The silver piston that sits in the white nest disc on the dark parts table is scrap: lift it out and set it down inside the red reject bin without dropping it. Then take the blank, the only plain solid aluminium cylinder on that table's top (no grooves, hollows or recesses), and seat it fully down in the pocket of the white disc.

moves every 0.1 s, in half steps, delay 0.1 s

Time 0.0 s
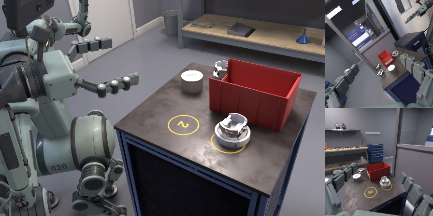C535 R474559382586507550547524415116e408639354 L454552530568507427431539440116e386619612

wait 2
R504502502
R509502505500500502500
R513504511501498506500e512496501
R518506516503498508500e518494502
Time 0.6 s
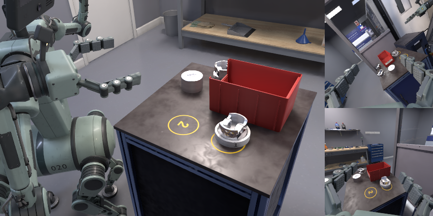C535 R475559383586508550547525415116e408638354 L454552530568507427431539440116e386619612

R524508520503498508500e518496502
R529508523501496508500e520494502
R533510527501496510500e524490501
R535512530501498512500e526490503
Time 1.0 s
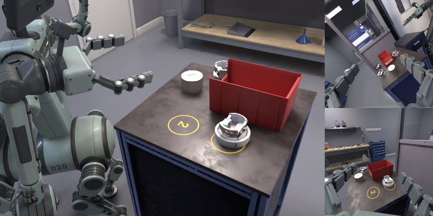C535 R481561388584513553548529417116e412637354 L454551530568507427431539440116e386619612

R538514536501498514500e528488503
R540516540502498516500e532486503
R541518544500498516500e532486503
R543520546498500516500e532480503
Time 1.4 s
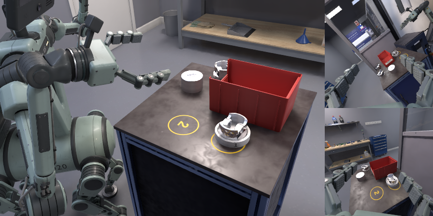C535 R490564396581522554545535418116e419634355 L454552530568507427431539440116e386619612

R543522548498500516500e533478505
R544524550498502518500e537476506
R542526550496504519500e537474506
R540528550492504517500e533472505
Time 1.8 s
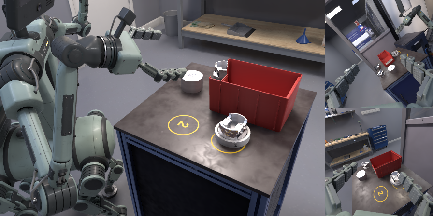C535 R500569407578534553539539417116e426628355 L454552530568507427431539440116e386619612

R539530548492506517500e530470503
R539534544492508517500e531470505
R536536540490510515500
R534536535487512513500
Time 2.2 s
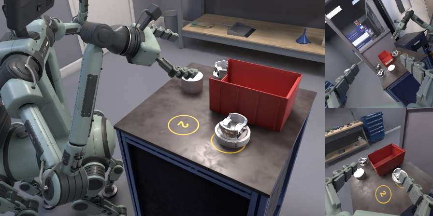C535 R509577417574548546529538412116e433621356 L454552530568507427431539440116e386619612

R531536529487514513500e522466502
R531538523487516511500e518464500
R530538515487518509500e514464499
R527538509487518509500e512464497
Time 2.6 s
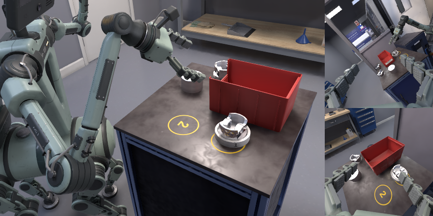C535 R516585423574560532515531406116e439613357 L454551530568507427431539440116e386619612

R525536503487518507500e510464497
R524536495487520505500e508466497
R521534492486520503500e506466497
R521532486486518503500e506468499
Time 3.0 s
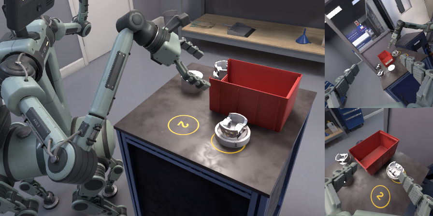C535 R521593423574566514499521402116e442605357 L454552530568507427431539440116e386619612

R518528480486518501500e504468500
R516526478488518499500e500472496
R514522476488518499500e500472496
R511520475490518499500e500472498
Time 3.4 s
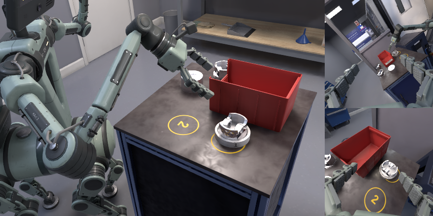C535 R525599419574567496485511402116e443599356 L454552530568507427431539440116e386619612

R509518475490516499500e500478498
R509516475492512499500e498480498
R508512477492512499500e498484496
R506510479494510499500e500486500
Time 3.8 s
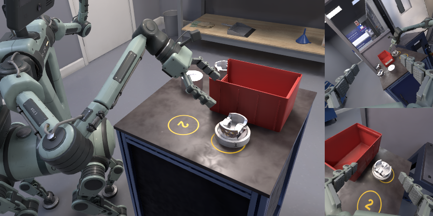C535 R528603413573566483474504404116e442594355 L455551530568507427431539440116e386619612

R504510483494508499500e500492500
R504506485496506498500e498490496
R501502490498504498500
R499502494498504498500
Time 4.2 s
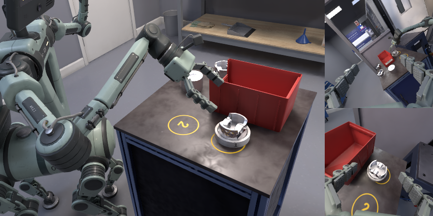C535 R529605409573565476468501405116e442591355 L454552530568507427431539440116e386619612

R500502498
hold
hold
R504506500500500502482
R508516497
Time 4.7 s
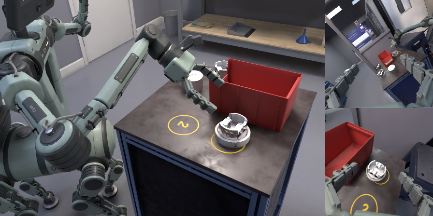C535 R528605409573564474467500406116e442591355 L454551530568507427431539440116e386619612

R513530495
R521542492
R527554491
R531562489
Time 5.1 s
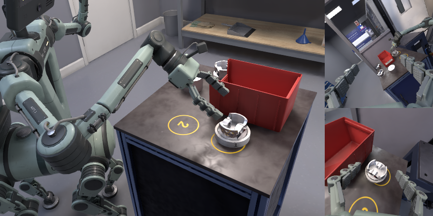C535 R532611408572565474467500406098e442593355 L454551530568507427431539440116e386619612

R527558489
R521548492
R515532494
R510520497500500498460
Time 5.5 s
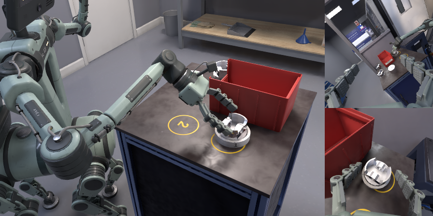C535 R538623406572565474467500406098e442597355 L454552530568507427431539440116e386619612

R506510497500500498460
R502504500500498500460
hold
hold
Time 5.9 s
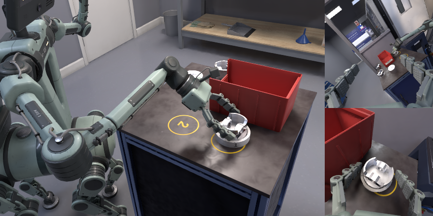C535 R539626405572564475467500406098e442598355 L454552530568507427431539440116e386619612

R500500500500500500460
R500500500500500500460
R500502500500502500490
R500502500500502500490
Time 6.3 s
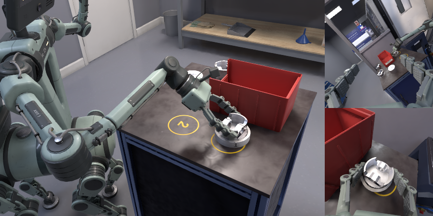C535 R539626405572564475467500405079e442598355 L454552530568507427431539440116e386619612

R500502500500500500490
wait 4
R500490500
R500476500
R502452502e506480503
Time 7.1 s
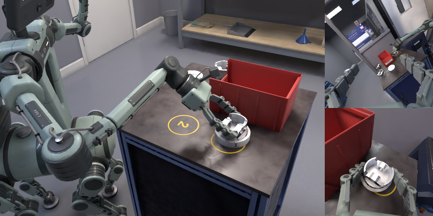C535 R539626405572564474467500406079e442598355 L454552530568507427431539440116e386619612

R505434506
R507416507500502500500
R511406509500504500500
R514400515500504498500
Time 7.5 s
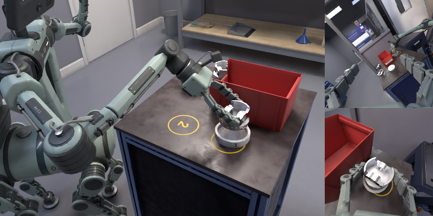C535 R540613406572565474466500406079e444593357 L455552530568507427431539440116e386619612

R520406520500506498500
R538430536500512498500
R558458554500518500500e569468585
R569484563500520498500
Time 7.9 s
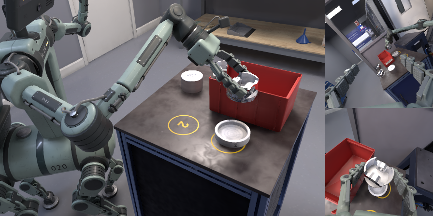C535 R545594411570565471461500408079e454587367 L454551530568507427431539440116e386619612

R569500565500520498500
R565508561500520498500
R556506556498516496500
R540504540498510496500e523482566
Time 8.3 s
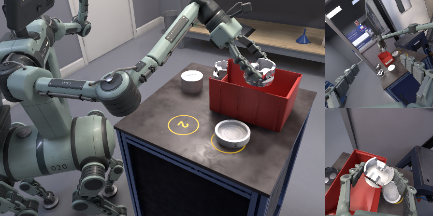C535 R560593424564566460447500415079e468582390 L455552530568507427431539440116e386618612

R527504525500506498500e510478539
R515502512502504498500e504484520
R509500507
hold
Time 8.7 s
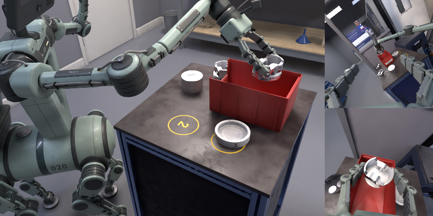C535 R567593431562565455441500419079e472578401 L455551530568507427431539440116e386619612

hold
hold
R500512500
R500530500
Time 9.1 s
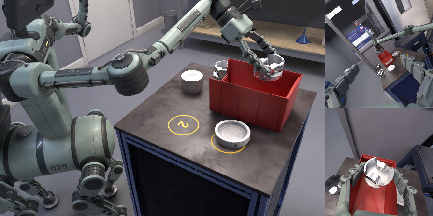C535 R568594431562564455441500419079e472578401 L454552530568507427431539440116e386619612

R500552500
R500568500
R500586500
R500594500
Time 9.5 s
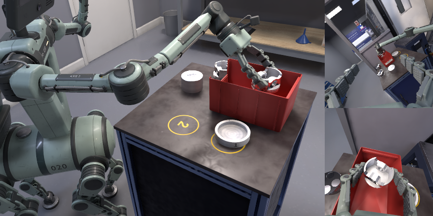C535 R568607431562564455441500419079e472584399 L454552530568507427431539440116e386619612

R500586500
R500568500
R498546500
R498530500
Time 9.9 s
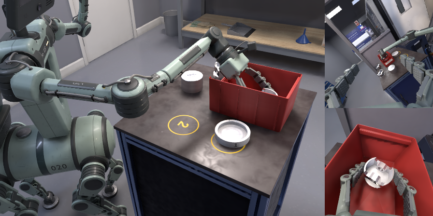C535 R568625431562564455441500419079e472593397 L455552530568507427431539440116e386619612

R500516502
R500508500500502500512
hold
hold
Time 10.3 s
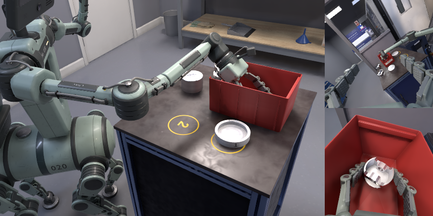C535 R568628431562564454441500419079e472595397 L454551530568507427431539440116e386619612

hold
hold
R500498500
hold
hold
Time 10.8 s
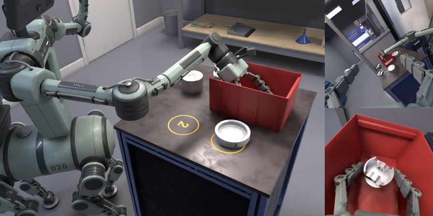C535 R568628431562564455441500419091e472595397 L454552530568507427431539440116e386619612

hold
R496488502
R491474507
R481450514
R474430519
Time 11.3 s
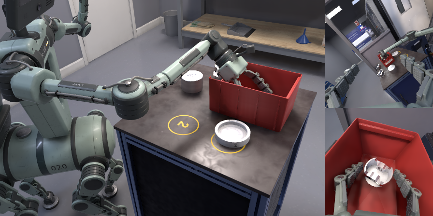C535 R567625432562564455441500419091e472594397 L454552530568507427431539440116e386619612

R468416524
R461414530500498500500e498442502
R452430537500488500500e493444489
R444452540500478502500
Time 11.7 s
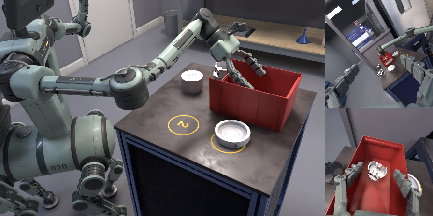C535 R560608437562564455442501419091e472584398 L455552530568507427431539440116e386619612

R437476547500472502500
R429488554500468500500
R427498554498464500500
R427508554500464502525
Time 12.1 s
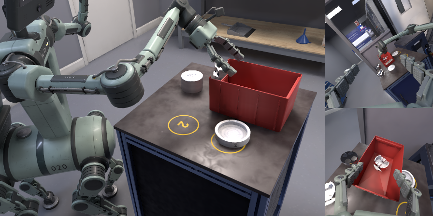C535 R546600448571564469459501409091e469580391 L454551530568507427431539440116e386619612

R428518556500466502500
R426526556500464502500
R426538556500464502500
R427548554500466502500
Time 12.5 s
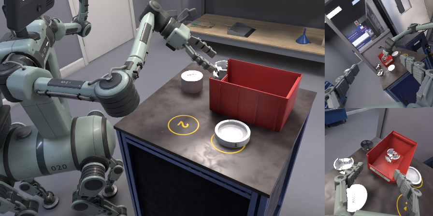C535 R529603460576564489486500401091e466583385 L454552530568507427431539440116e386619612

R433552551500470502500e495518487
R442550544500472502500
R457538533500478502500
R472524523500486502500
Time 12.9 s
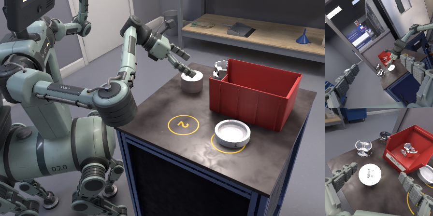C535 R515614471577564507509500400116e465587382 L454552530568507427431539440116e386618613

R483516514500492502500
R493510507
hold
hold
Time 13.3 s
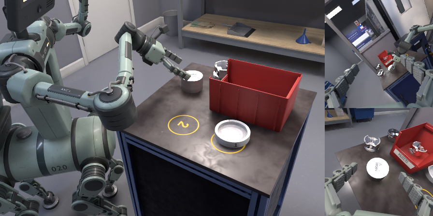C535 R510617474576564512516500401116e465589382 L454551530568507427431539440116e386618613

hold
R502504502500500500488
R506512501
R512524503
R518534502
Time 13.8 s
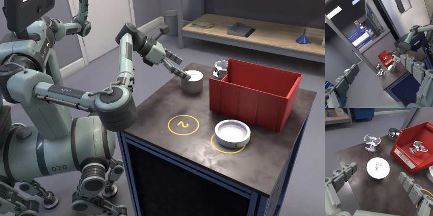C535 R511619474575564512516500401116e465590382 L454552530568507427431539440116e386618613

R521538504
R521534504
R514526502
R508516501500498500460
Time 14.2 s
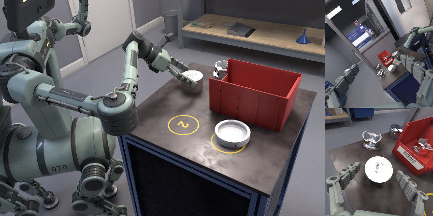C535 R515626475575565512516500401104e465594383 L454552530568507427431539440116e386618613

R504508500500500500460
R504504500502500500460
R502502500500500500460
R500500500500500500490
